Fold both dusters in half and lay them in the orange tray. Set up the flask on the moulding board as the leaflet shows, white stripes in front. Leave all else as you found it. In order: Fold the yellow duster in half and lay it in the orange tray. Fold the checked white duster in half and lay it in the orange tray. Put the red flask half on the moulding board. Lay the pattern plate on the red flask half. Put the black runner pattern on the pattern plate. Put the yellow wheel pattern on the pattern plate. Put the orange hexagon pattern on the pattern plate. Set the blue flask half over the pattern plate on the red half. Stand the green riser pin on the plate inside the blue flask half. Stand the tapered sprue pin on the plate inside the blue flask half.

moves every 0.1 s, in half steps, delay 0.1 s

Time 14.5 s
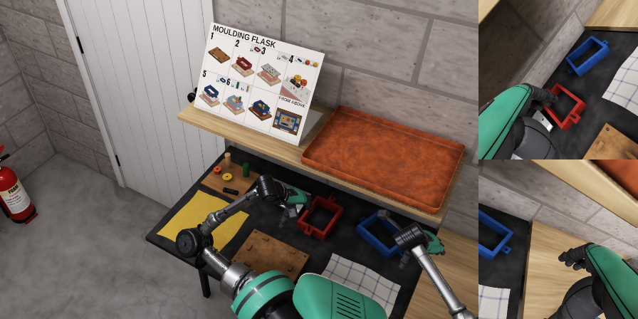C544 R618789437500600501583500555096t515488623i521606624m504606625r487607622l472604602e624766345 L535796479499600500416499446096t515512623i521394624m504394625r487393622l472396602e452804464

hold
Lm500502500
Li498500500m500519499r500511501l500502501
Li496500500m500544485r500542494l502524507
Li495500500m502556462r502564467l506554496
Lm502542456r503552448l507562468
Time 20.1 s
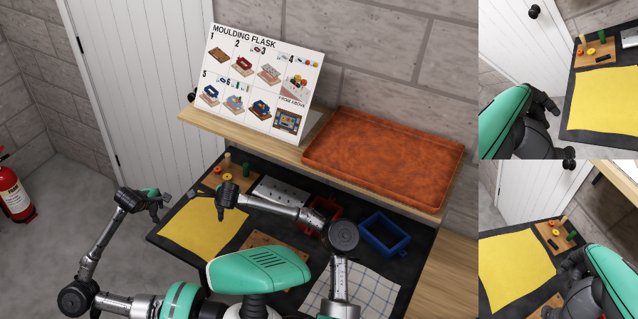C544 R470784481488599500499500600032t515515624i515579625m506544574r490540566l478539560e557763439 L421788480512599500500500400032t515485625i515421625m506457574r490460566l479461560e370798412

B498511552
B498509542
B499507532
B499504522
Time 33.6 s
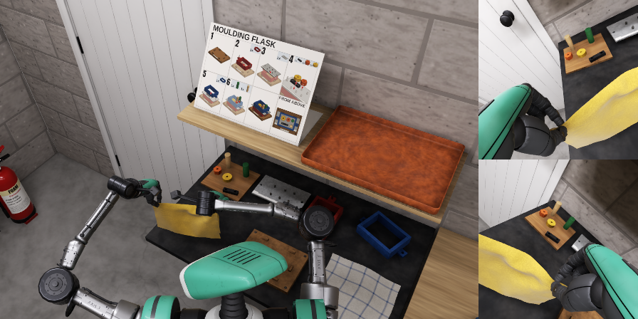C544 R463802491488599504529500596000t516550621i515564625m506545563r490543556l478542551e546770453 L417804505512599495470499405000t516456622i516442624m507455562r490457556l478458551e364779413

hold
hold
hold
R501496498 L501494498
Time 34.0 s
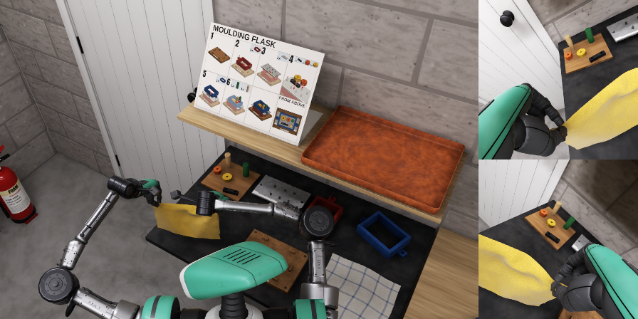C544 R463802491488599504529500596000t516550621i515564625m506545563r490543556l478542551e546770453 L417804505512599495470499405000t516456622i516442624m507455562r490457556l478458551e364779413

R501486498502500501500e502484494 L501484498e502484494
R501472498e501470488 L501470496502500499500e503464488
R499458496e500456484 L501458496e505442483
R500452494e499450481 L500452494502500501500e507430483
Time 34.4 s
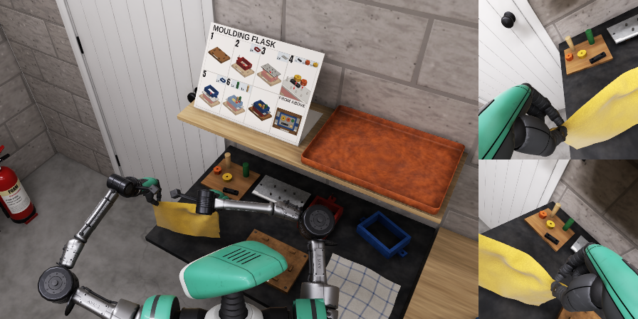C544 R463798491488599505529499596000t516550621i515564625m506545563r490543556l478542551e546765451 L417800505513599496470500405000t516456622i516442624m507455562r490457556l478458551e365773411

R501446496e498442479 L499446496e511420484
R501444498502500501500e498442479 L501444498e512420487
R500446500e498444479 L500446500e511424489
R500450500e497446481 L499450502e511428489
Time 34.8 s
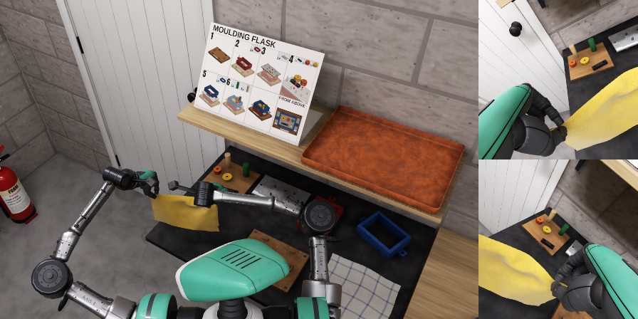C544 R463789490487599505529499596000t516550621i515564625m506545563r490543556l478542551e545756448 L417790504512599497470500405000t516456622i516442624m507455562r490457556l478458551e366761409

R502456501e499450483 L500456500e509434490
R500456500e497450482 L500456500e509436490
R500454500e497448482 L500454500502500501500e509436490
R500458500e497450482 L500456500e508438492
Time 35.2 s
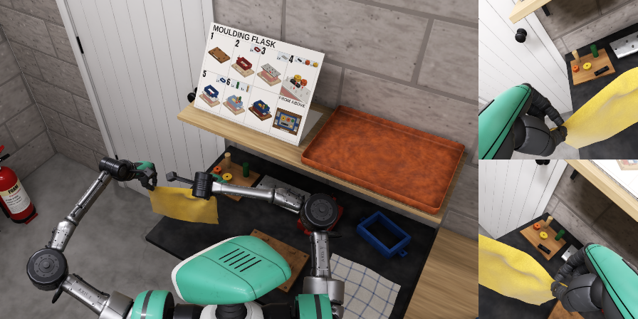C544 R463779491487599505529498596000t516550621i515564625m506545563r490543556l478542551e545746444 L417780504512599497470500405000t516456622i516442624m507455562r490457556l478458551e369747407

R500458500e496450484 L500456500e508440494
R502452501e497448482 L500452500e510438494
R502454501e496450484 L500454500e510440494
R502456501e496452484 L500458500e509442496
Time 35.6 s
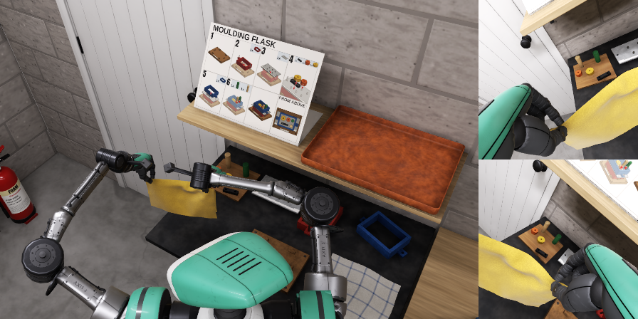C544 R463770491487599505529498596000t516550621i515564625m506545563r490543556l478542551e544735441 L417771504512599497470501405000t516456622i516442624m507455562r490457556l478458551e371734406

R500456500e496452486 L500456500e509444496
R500454500500500500500e496452486 L499456502e511444499
R500456500e496454486 L502454501e511446499
R500460500e495458488 L500460500e509452498
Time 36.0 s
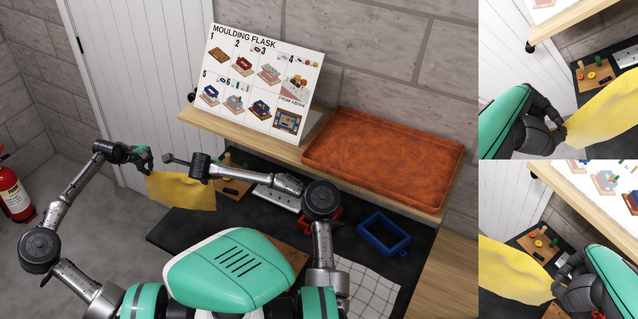C544 R463760491487599505529499596000t516550621i515564625m506545563r490543556l478542551e543723437 L417761505512599497470501405000t516456622i516442624m507455562r490457556l478458551e373720405

R499464502e496462491 L500464500498500499500e506456500
R499460502498500499500e494458490 L499462502e508454500
R499458502e495454488 L501456502e508450500
R502464501e496456491 L500464500e506452500
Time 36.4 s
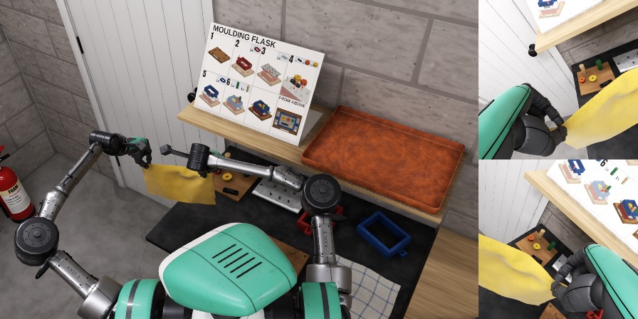C544 R463753491488599505529499596000t516550621i515564625m506545563r490543556l478542551e542717436 L417754505512599496470500405000t516456622i516442624m507455562r490457556l478458551e374713405

R502474501e500464494 L500474500e504460499
R502486501e501478496 L500486500e502474501
L499498502e501492502
R499500502 Le499502502
